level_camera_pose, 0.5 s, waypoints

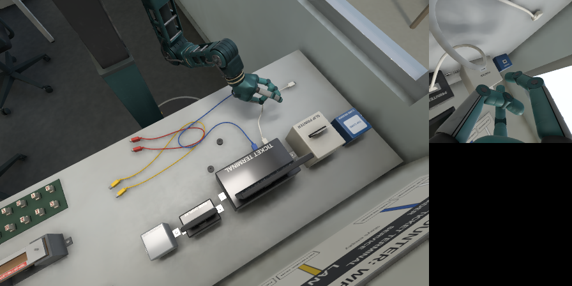R 177 697 438, 89 43 -15, 45 -80 39, 27, tips 0 29 107, 16 9 153, -15 9 152. Base. Camera 798, -4 93 37, 100 5 0
R544674359589543485545420539027t500500500i500500500m500500500 B500500500

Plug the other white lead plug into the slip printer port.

R545674363589532467531405489026t500500499
